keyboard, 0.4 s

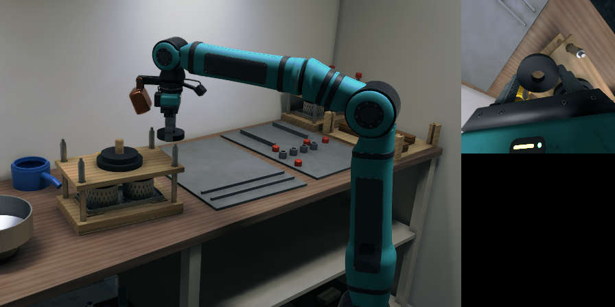R -139 539 1535, 0 100 1, 0 1 -100, 77. Base. Camera 749, 2 36 93, 100 -6 0

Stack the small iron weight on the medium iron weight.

> a72 r27 s49 x10
